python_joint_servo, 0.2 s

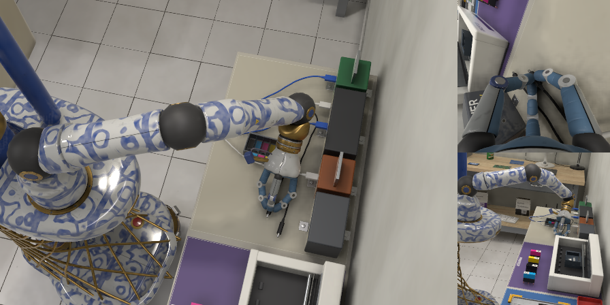R joints -23 69 29 65 -63 97 -31, 541 172 15, 6 -77 -64, -6 63 -77, 4, tips 0 -7 142, 11 3 144, -11 3 144. Torso joints 507. Base. Camera 679 -269 1303, -21 37 -90, 91 41 -4
arm.servo_j([-0.406, 1.201, 0.504, 1.130, -1.092, 1.691, -0.542])
arm.gripper.move(0.004)
arm.move_thumb(0.000, -0.007, 0.142)
arm.move_index(0.011, 0.003, 0.144)
arm.move_middle(-0.011, 0.003, 0.144)
torso.move(0.507)
base.move(0.000, 0.000, 0.000)

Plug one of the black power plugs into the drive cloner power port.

arm.servo_j([-0.397, 1.173, 0.505, 1.153, -1.087, 1.694, -0.546])
arm.gripper.move(0.000)
arm.move_thumb(0.000, -0.004, 0.141)
arm.move_index(-0.001, -0.001, 0.138)
arm.move_middle(0.001, -0.001, 0.138)
